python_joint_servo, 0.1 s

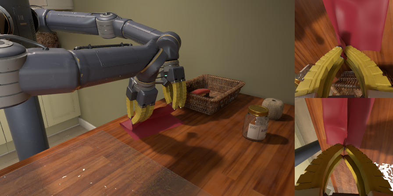R joints 72 63 -79 102 132 -98 42, 514 -353 61, -15 33 -93, 37 -85 -36, 1. L joints 88 -22 -110 34 -90 73 -127, 678 -281 58, 9 -27 -96, -32 90 -28, 0. Camera 458 -991 397, 14 92 -38, 99 -15 -1
right.servo_j([1.253, 1.102, -1.380, 1.780, 2.297, -1.707, 0.742])
right.gripper.move(0.001)
left.servo_j([1.538, -0.388, -1.917, 0.601, -1.577, 1.274, -2.220])
left.gripper.move(0.000)

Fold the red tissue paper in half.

right.servo_j([1.223, 1.101, -1.375, 1.751, 2.282, -1.685, 0.697])
right.gripper.move(0.000)
left.servo_j([1.506, -0.388, -1.906, 0.589, -1.580, 1.219, -2.213])
